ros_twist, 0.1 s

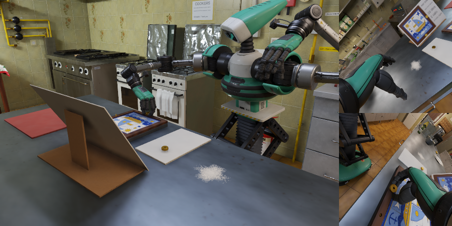R 515 -197 48, -1 1 -100, -27 96 1, 23, tips 6 26 124, 24 64 125, 7 63 125, -10 41 66, -21 39 59. L 380 367 306, 16 0 -99, -99 0 -16, 96, tips 15 12 123, 21 -106 124, 4 -106 125, -13 -107 122, -28 -104 102. Base. Camera 1090 847 468, -53 -78 -34, -83 56 -1

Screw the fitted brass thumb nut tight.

right_twist: {linear: {x: -0.004, y: 0.006, z: -0.001}, angular: {x: 0.01, y: -0.04, z: -2.06}}
right_gripper: {position: 0.000}
right_thumb: {thumb_x: 0.011, thumb_y: 0.101, thumb_z: -0.052}
right_index: {index_x: -0.008, index_y: -0.054, index_z: -0.022}
right_middle: {middle_x: -0.001, middle_y: -0.053, middle_z: -0.022}
right_ring: {ring_x: 0.000, ring_y: 0.000, ring_z: -0.010}
right_little: {little_x: 0.005, little_y: -0.005, little_z: -0.010}
left_twist: {linear: {x: 0.000, y: 0.000, z: 0.000}, angular: {x: 0.00, y: 0.00, z: 0.00}}
left_gripper: {position: 0.096}
left_thumb: {thumb_x: 0.000, thumb_y: 0.000, thumb_z: 0.000}
left_index: {index_x: 0.000, index_y: 0.000, index_z: 0.000}
left_middle: {middle_x: 0.000, middle_y: 0.000, middle_z: 0.000}
left_ring: {ring_x: 0.000, ring_y: 0.000, ring_z: 0.000}
left_little: {little_x: 0.000, little_y: 0.000, little_z: 0.000}
cmd_vel: {linear: {x: 0.000, y: 0.000}, angular: {z: 0.00}}
